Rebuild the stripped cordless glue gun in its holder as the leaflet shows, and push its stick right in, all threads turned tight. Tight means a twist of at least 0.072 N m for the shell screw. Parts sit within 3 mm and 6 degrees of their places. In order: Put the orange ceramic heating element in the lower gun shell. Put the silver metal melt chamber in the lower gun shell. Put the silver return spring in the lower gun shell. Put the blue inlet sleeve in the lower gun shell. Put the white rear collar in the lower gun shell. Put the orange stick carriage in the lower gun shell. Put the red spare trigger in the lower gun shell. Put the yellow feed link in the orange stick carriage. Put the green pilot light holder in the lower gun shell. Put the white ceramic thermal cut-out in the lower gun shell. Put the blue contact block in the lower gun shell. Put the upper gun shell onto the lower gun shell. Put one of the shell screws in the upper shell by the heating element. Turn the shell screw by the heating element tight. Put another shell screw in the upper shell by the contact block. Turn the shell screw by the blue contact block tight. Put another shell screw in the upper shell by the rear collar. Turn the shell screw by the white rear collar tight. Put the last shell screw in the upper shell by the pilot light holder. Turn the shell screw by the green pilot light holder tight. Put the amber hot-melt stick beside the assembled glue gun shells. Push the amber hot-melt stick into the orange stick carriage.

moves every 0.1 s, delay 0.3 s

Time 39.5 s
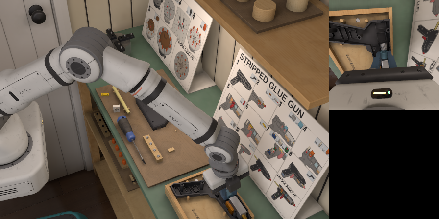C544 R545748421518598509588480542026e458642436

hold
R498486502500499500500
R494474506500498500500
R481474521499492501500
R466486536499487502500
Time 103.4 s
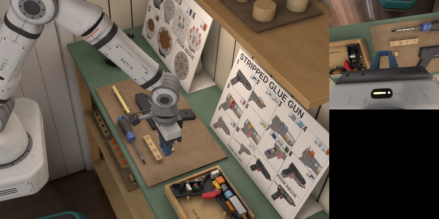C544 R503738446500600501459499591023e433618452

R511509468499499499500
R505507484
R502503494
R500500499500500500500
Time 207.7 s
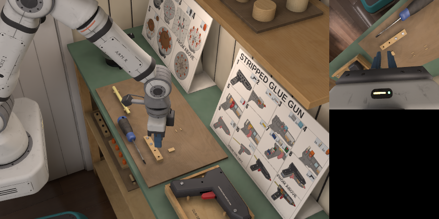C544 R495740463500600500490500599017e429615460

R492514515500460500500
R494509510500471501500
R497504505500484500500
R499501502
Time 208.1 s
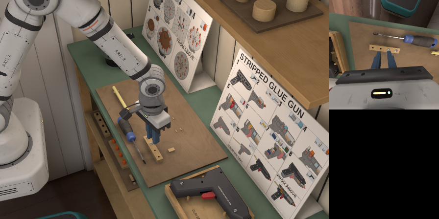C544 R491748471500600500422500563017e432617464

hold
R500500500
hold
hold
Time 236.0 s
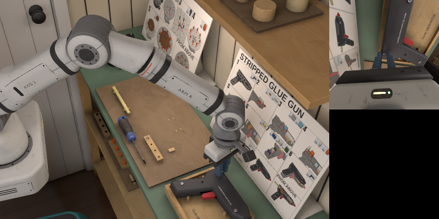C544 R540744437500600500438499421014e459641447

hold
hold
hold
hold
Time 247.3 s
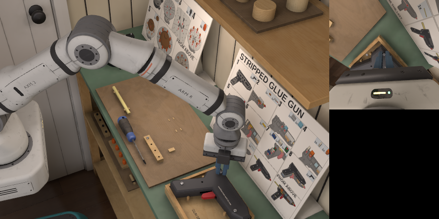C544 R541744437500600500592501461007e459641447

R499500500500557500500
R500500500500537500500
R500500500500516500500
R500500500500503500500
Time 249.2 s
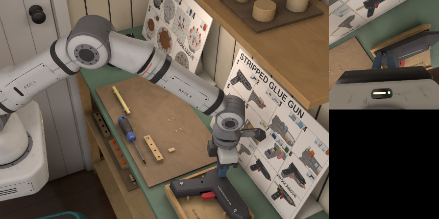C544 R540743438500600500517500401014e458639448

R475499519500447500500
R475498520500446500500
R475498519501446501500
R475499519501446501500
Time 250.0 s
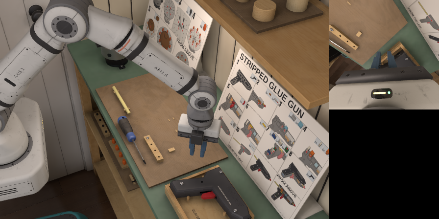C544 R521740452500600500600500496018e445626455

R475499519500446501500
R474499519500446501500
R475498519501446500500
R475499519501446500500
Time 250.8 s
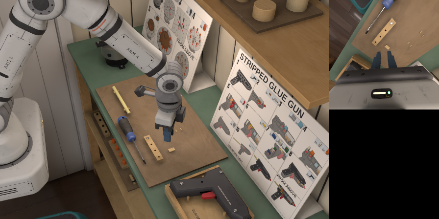C544 R501739468500600500510500600018e432617462

R478520517500453500500
R483518514500463501500
R488513509500474501500
R494506504501486500500
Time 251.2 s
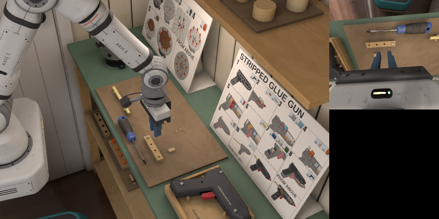C544 R491744475500600500441501581018e430616466

hold
hold
R500499500
hold
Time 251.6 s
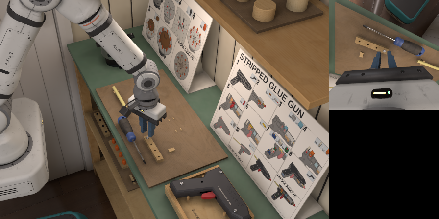C544 R487749478500600500418500557018e431616467

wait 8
R500506500
R500511500
R501514500499500500500
R501513501
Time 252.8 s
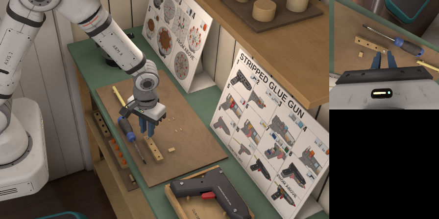C544 R487749478500600500418500558018e431617467

R500508501
R500503500
hold
hold
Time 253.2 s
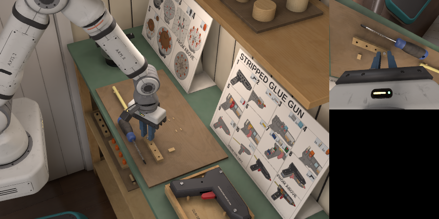C544 R487754479500600499418500558018e435619468

hold
R500500500500500500482
hold
hold
hold
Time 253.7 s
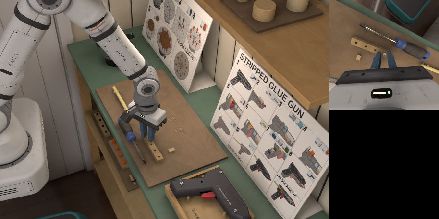C544 R487754479500600499418500558017e435619468

hold
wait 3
R501487499
R503473496
R511461486
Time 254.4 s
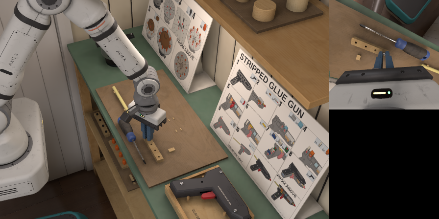C544 R487754479500600499418500558007e435619468

R519460475
R529469465
R534480457
R538491453
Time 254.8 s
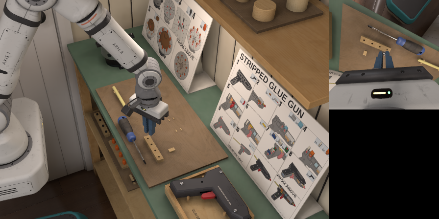C544 R491741474500600500418500558007e428615464

R539496451
R539500450
R539501450
R539501451
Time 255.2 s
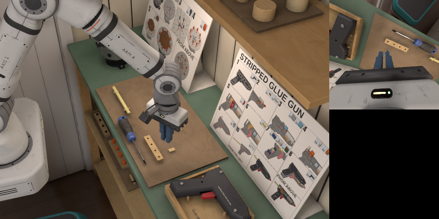C544 R506736455500600500418500558007e434618456

R537501454
R529505463
R520509474
R510508487
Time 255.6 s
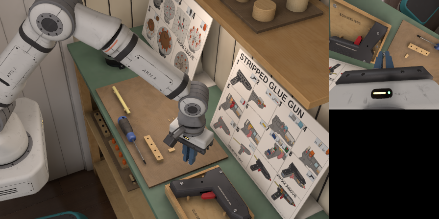C544 R521736436499600500418500558007e445626447

hold
hold
hold
hold
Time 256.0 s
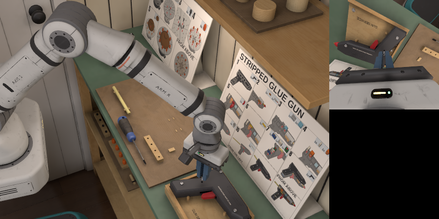C544 R527739429500600500418500558007e449631444

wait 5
R499504500
R499508500501500500500
R499510500
R500507500
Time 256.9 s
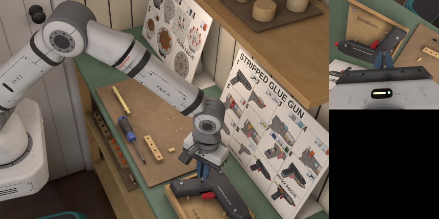C544 R527739429500600499418500558007e449631444

R500504501
hold
hold
hold
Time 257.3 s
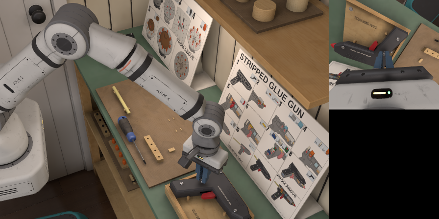C544 R527742429500600500418500558007e450632443

R500503500
R500505500500504500500
R500505500500522500500
R500502500500543500500
R499501500500556500500
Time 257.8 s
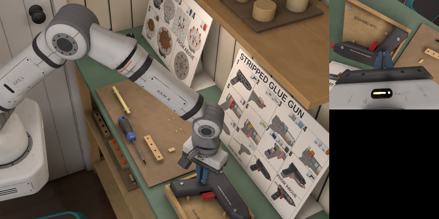C544 R527743429500600500421500561007e451632443

R499501500500558500500
R499501500500558500500
R499501501500558500500
R499501501500559500500
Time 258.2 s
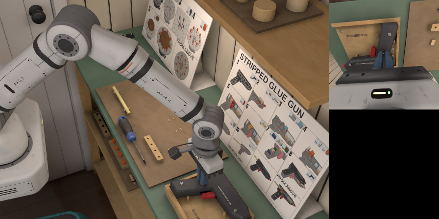C544 R527744429500600500484500599007e451632443

R499501501500559500500
R500500501500558500500
R500500501501558500500
R500500501501558500500
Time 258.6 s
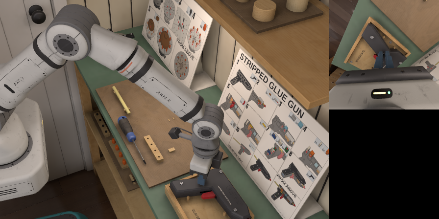C544 R527744429500600500553500585007e451632443

R500500501500558500500
R500500501500558500500
R500500501500559500500
R500500501501559500500
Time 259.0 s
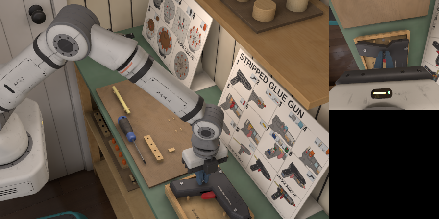C544 R527744429500600500598500520007e451632443

R500500501500558500500
R500500501500558500500
R500500501500558500500
R500500501500558499500
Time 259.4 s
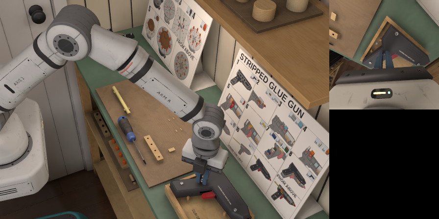C544 R527744429500600500582500442007e451633443

R500500501500555499500
R500500501500536500500
R500500500500515500500
hold
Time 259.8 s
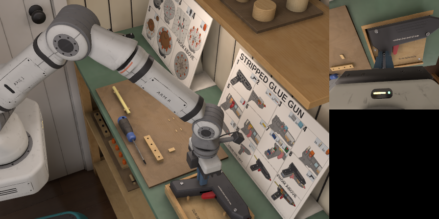C544 R527744429500600500516500401007e451632443

hold
R500500500500500500510
R500500500500500500506
hold
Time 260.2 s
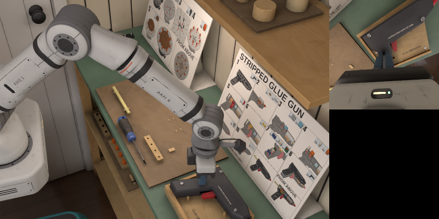C544 R527744429500600500502500400007e451632443

hold
R500500500500496500500
R500500500500477500500
R500500500500455500500
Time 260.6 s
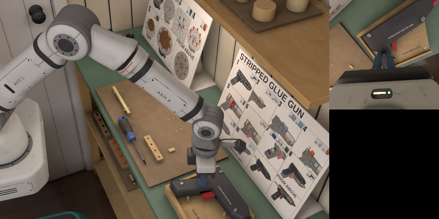C544 R527744429500600500502500400013e451632443

R500500500500443500500
R500499500500440500500
R500499500500440500500
R500500500500440500500
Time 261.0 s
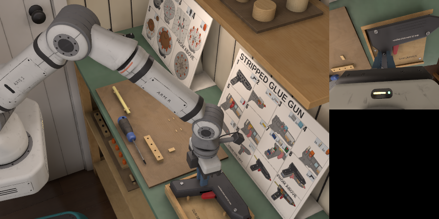C544 R527744429500600500551500414013e451632443

R500500500500440500500
R500500500500440500500
R500499500500440500500
R500500500500441500500
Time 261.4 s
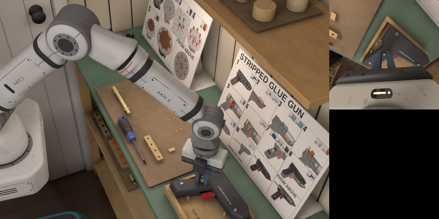C544 R527744429500600500598500480013e451632443

R500500500500441501500
R500500500500440501500
R500500500500440500500
R499500500500440500500
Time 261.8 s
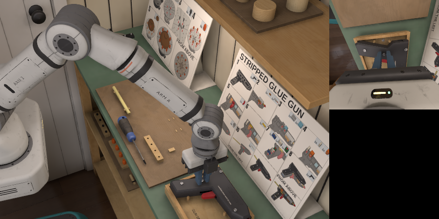C544 R527744429500600500574500567013e451633443

R499500500500440500500
R500499500500440500500
R500500500500440500500
R500500500500440500500
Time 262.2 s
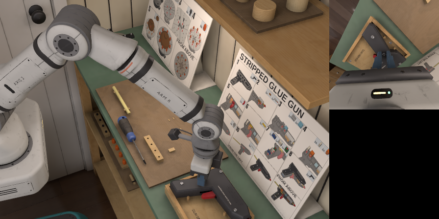C544 R527744429500600500510500599013e451633443

R500500500500440500500
R500499500500441500500
R499499500500441500500
R499500500500440500500
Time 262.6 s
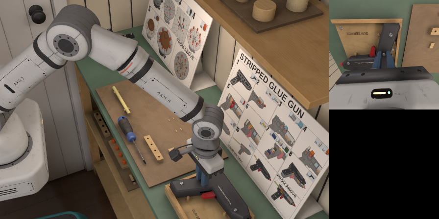C544 R527744429500600500433500574013e451633443

R500500500500440500500
R500500500500440500500
R500500500500440500500
R500500500500440500500
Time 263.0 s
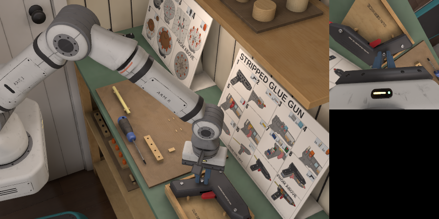C544 R527744429500600500401500490013e451633443

R500500500500440500500
R500500500500444500500
R500500500500463500500
R500499500
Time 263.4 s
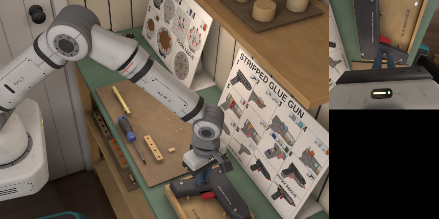C544 R527744429500600500433500426013e451633443

hold
hold
hold
R500502500
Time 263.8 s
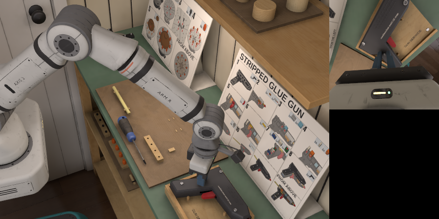C544 R527744429500600500460500408013e451633443

R500504500
R499504500
hold
hold
R500500500
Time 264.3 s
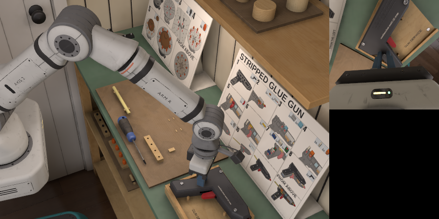C544 R527745429500600500460500408013e451633443

R500499500500500500487
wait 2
R500499500
R500499500500503500500
R500499500500523500500
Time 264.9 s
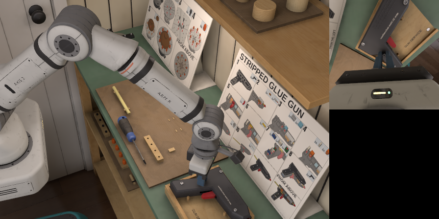C544 R527744429500600500460500408008e451633443

R500499500500545500500
R500499500500557500500
R500499500500559500500
R500499501500559500500
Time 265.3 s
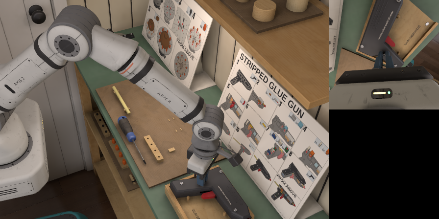C544 R527744429500600500434500424008e451633443

R500499501500560500500
R500499501500560500500
R500499501500560500500
R500499501500559500500
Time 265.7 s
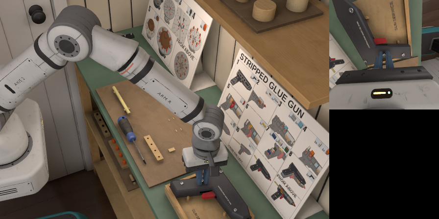C544 R527744429500600500400500497008e451633443

R500499500500559500500
R500499500500560500500
R500499500500560500500
R500499500500560500500
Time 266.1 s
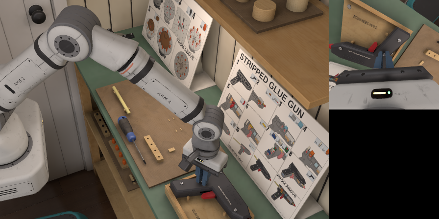C544 R527744429500600500430500572008e451633443

R500499500500560500500
R500499500500560500500
R500499500500559500500
R499499500500559500500
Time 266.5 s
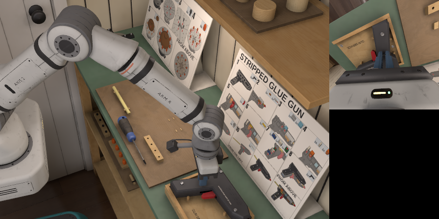C544 R527744429500600500507500600008e451633443

R499499500500560500500
R499499500500560500500
R500499500500560500500
R500499500500559500500
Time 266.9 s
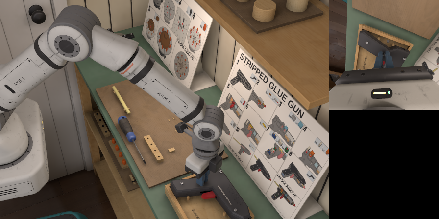C544 R527744429500600500578500562008e451633443

R500499500500559500500
R500499500500560500500
R500499500500560500500
R500499501500560500500
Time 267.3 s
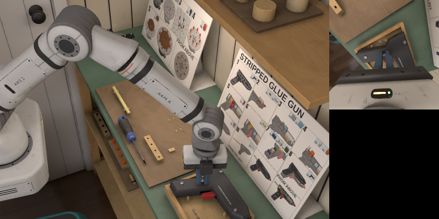C544 R527744429500600500599500484008e451633443

R500499501500560500500
R499499501500560500500
R499499500500556500500
R499499500500536500500
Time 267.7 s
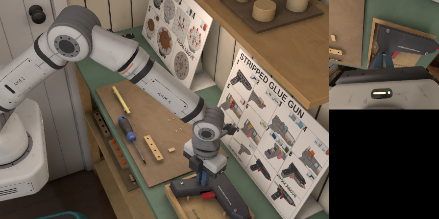C544 R527744429500600500554500416008e451633443

R500499500500515500500
hold
hold
hold
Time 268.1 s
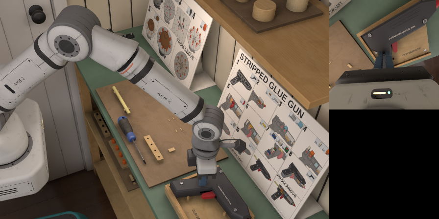C544 R527744429500600500504500400008e451633443

hold
hold
R500498500
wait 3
R499499500500500499510
R499499500500500499505
